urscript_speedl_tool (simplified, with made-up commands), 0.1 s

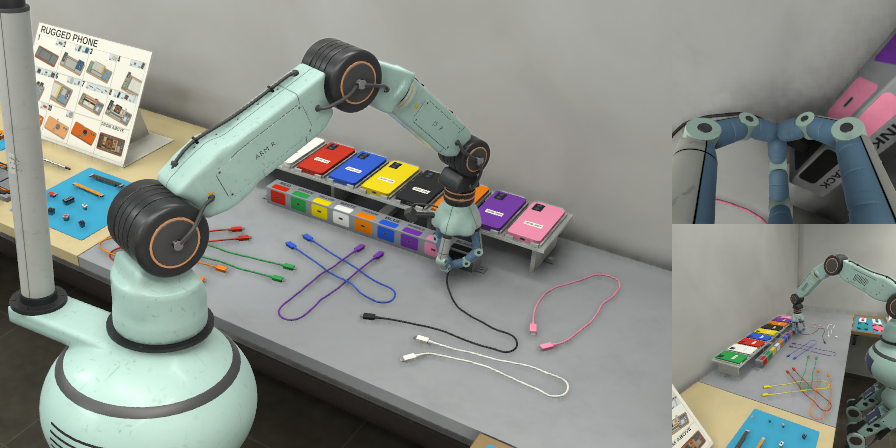R 229 997 1452, -3 100 -4, 52 5 85, 4, tips 0 -14 132, 7 -3 132, -7 -3 132. Base. Camera 1019, 0 53 85, 100 0 0

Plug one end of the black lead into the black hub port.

speedl(in_tool([0.006, -0.029, 0.001, 0.00, 0.00, 0.00]), a=5)
rq_move(255)
set_thumb([0.000, 0.000, 0.000])
set_index([0.000, -0.012, 0.007])
set_middle([0.000, -0.012, 0.005])
set_base([0.000, 0.000, 0.00])
